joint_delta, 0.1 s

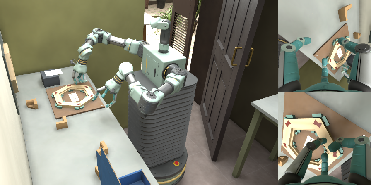R joints 103 47 -98 107 -127 96 34, 551 -244 63, 31 -2 -95, -95 4 -31, 10, tips 0 -1 147, 16 9 108, -17 10 108. L joints 95 36 -79 132 -150 111 58, 487 96 120, 57 -15 -81, 82 5 57, 83, tips 0 49 146, 43 -25 146, -43 -25 147. Torso joints 261. Base. Camera 900 1310 1013, -40 -73 -55, -89 45 5

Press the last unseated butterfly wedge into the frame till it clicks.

R503508511598492519556501t500499500i500500500m500500500 L500500500500500500500499t500500500i500500500m500500500 B500500500
